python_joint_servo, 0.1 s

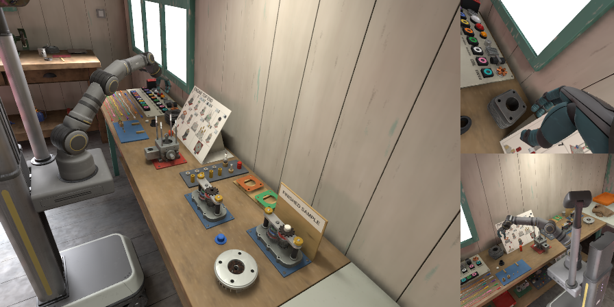R joints -26 40 21 50 -29 59 27, 557 343 237, -1 0 -100, 95 32 -1, 33, tips 13 17 105, 20 62 105, 5 62 105. Torso joints 461. Base. Camera 70 -1084 726, 49 71 -51, 85 -53 8
arm.servo_j([-0.457, 0.697, 0.358, 0.870, -0.499, 1.023, 0.476])
arm.gripper.move(0.033)
arm.move_thumb(0.013, 0.017, 0.105)
arm.move_index(0.020, 0.062, 0.105)
arm.move_middle(0.005, 0.062, 0.105)
torso.move(0.461)
base.move(0.000, 0.000, 0.000)

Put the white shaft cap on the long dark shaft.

arm.servo_j([-0.653, 0.912, 0.337, 0.574, -0.556, 1.100, 0.504])
arm.move_thumb(0.013, 0.016, 0.105)
arm.move_middle(0.005, 0.062, 0.106)
